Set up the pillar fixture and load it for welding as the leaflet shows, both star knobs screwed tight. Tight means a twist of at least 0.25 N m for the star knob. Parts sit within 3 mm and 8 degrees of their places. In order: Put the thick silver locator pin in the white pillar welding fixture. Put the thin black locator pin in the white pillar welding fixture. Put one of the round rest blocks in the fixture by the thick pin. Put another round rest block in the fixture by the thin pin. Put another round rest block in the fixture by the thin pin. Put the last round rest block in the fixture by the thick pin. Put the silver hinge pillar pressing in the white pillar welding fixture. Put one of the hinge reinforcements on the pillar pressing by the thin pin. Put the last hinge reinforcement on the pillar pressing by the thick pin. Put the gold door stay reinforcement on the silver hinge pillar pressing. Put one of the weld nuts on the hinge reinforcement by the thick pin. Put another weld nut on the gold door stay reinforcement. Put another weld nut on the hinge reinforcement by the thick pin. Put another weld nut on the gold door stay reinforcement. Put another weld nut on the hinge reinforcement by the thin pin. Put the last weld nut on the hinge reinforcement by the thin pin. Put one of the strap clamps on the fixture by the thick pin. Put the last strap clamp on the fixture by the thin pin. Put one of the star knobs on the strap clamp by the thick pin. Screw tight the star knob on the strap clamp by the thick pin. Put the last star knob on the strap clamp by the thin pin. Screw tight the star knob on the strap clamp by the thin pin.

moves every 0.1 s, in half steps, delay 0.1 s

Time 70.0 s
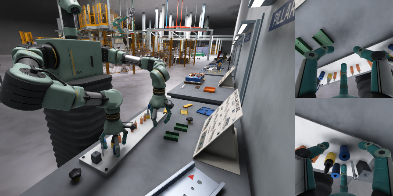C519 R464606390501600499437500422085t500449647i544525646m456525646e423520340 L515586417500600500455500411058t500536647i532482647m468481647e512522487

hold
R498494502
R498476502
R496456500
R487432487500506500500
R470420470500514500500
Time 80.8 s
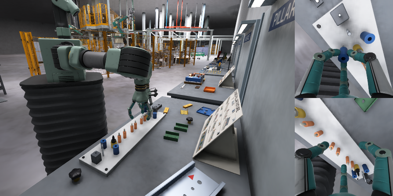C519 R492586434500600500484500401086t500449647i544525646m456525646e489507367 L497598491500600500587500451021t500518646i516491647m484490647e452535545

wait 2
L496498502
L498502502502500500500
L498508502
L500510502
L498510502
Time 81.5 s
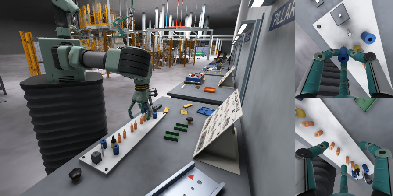C519 R492586434500600500484500401086t500449647i544525646m456525646e489507367 L497600491500600501587500451021t500518646i516491647m484490647e452536545

L498510502
L496510502
L498510502
L498510500
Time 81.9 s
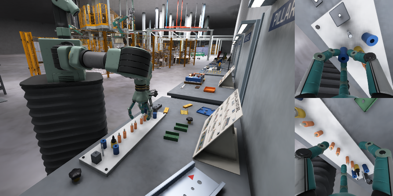C519 R492586434500600500484500401086t500449647i544525646m456525646e489507367 L497602491500600501587500451021t500518646i516491647m484490647e451537544

L498510500
L498510502
L496510502
L498510502
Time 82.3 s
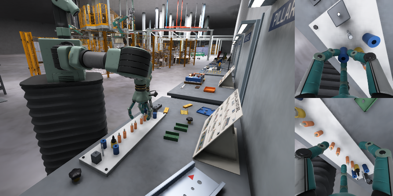C519 R492586434500600500484500401086t500449647i544525646m456525646e489507367 L497604491500600501587500451021t500518646i516491647m484490647e451538544

L498512502
L498508502
hold
hold
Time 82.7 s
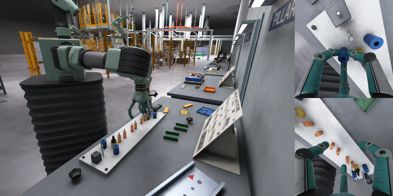C519 R492586434500600500484500401086t500449647i544525646m456525646e489507367 L497606491500600501587500451021t500518646i516491647m484490647e451539544

R504484480500504500500 L498500502t500491497i486508493m513506494
R514474455498510500500 Lt500497499i495503498m505502498
R527476410498520502500 Lt500501500i501500500m499500500
R538490375498528502500 L496496502t500502500i502499500m499499500
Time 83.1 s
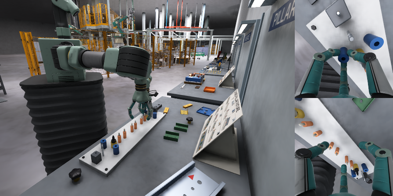C519 R494583429500600499480499402086t500449647i544525646m456525646e485506362 L497606491500600500587500451023t500519647i517490647m483490647e451539543

R546506347498532504500 L496480502t500503500i503499500m498499500
R551514338496534504500 L494458504t500504500i504498500m497498500
R551518336496534504500 L483438515t500509500i508495500m492495500
R549520337494536502500 L465428533
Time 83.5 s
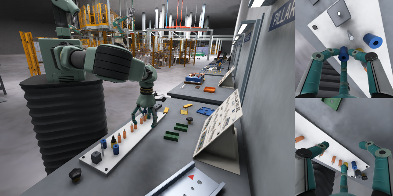C519 R501585406497600498464498407086t500449647i544525646m456525646e471506345 L497603491500600501587500451031t500523647i520489647m480488647e451536545

R549520337494536502500 L437434563m495497500
R549520337494536502500 L413442587
R551518338494536502500 L395452604e436482619
R551518338494536502500 L389456610
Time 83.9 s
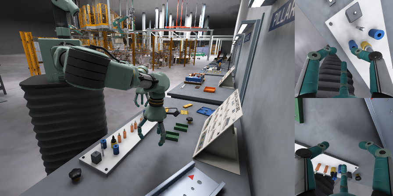C519 R510589379495600497446494416086t500449647i544525646m456525646e460508337 L487593501501600501587500451044t500530647i526485647m474485647e445531562

R551518338494534502500 L387460609
R551520338494534502500 L387462609
R546524349494532500500 L389464608
R541526367494528500500e532508521 L395470604
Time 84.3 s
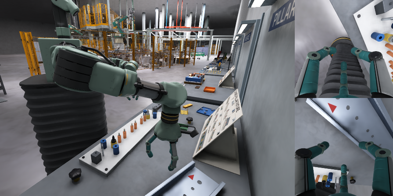C519 R520593349492600495429491431086t500449647i544525646m456525646e460509337 L466585521501600500587499451045t500530647i526485647m474485647e430527581

R530528402494522500500e538508527 L415492584
R521526435496514500500 L439512559
R511522467 L465518531
R503518484
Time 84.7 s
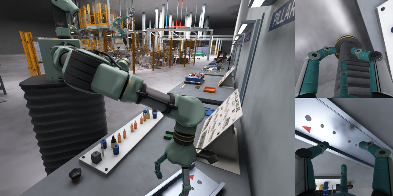C519 R524598335491599494422489438086t500449647i544525646m456525646e465510341 L455586532500600500587500451045t500530647i526485647m474485647e416526591

R500510494
hold
hold
hold
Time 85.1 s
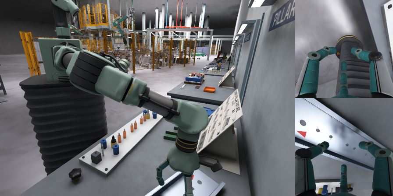C519 R525600334491599494422489439086t500449647i544525646m456525646e465511341 L454586533500600501587500451045t500530647i526485647m474485647e416527591

hold
hold
L498498502
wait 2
R496496502
hold
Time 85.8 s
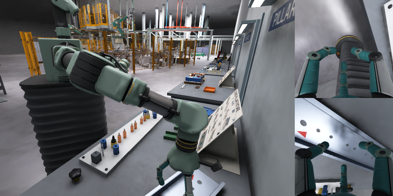C519 R525600334491599494422489438086t500449647i544525646m456525646e465511341 L454586533500600501587500451045t500530647i526485647m474485647e416527591

L498500502
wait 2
R496518502500502498500
R496538502498504498500
R496554502
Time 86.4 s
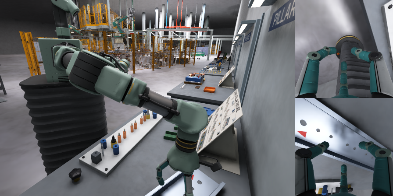C519 R524602334492599494421490439086t500449647i544525646m456525646e466512341 L455586533500600501587500451045t500530647i526485647m474485647e416527591

R498552502
R498548502
R498542502
R498528502
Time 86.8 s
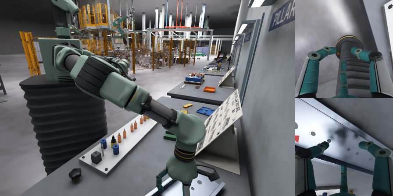C519 R525610334492599493421489440086t500449647i544525646m456525646e469516344 L455586533500600501587500451045t500530647i526485647m474485647e416527591

hold
hold
R496498502
hold
hold
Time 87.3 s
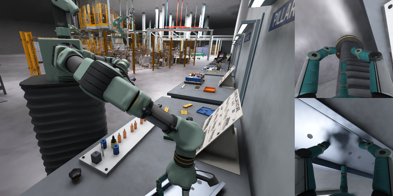C519 R525614335492599493421490440086t500449647i544525646m456525646e469517345 L454586533500600501587500451045t500530647i526485647m474485647e416527591

R496496502502500500500t500492499i507504500m492504500
Rt500483499i514508500m485509500
Rt500480500i518510500m482511500
Ri518509499m479511499
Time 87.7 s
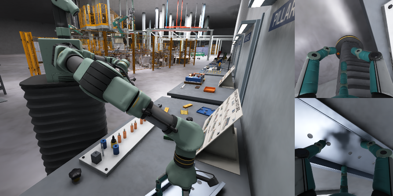C519 R525613335492600494421490440106t500431647i549531648m453531648e469517345 L455586533500600501587500451045t500530647i526485647m474485647e416527591

R494496500t500493500i520509498m476510497
Ri522509496m473510495
Ri525509495m471511493
Ri527509493m468512491
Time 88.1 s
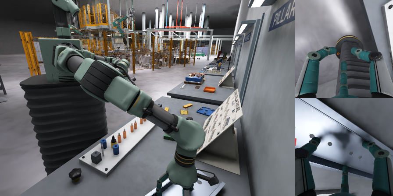C519 R525613335492600494421490440112t500427647i549534650m452534650e470517345 L455586533500600501587500451045t500530647i526485647m474485647e416527591

Ri529510491m467512489
Ri531510490m465512488
Ri534511488m461510486
Ri536511487m459510485
Ri538511485m457510483
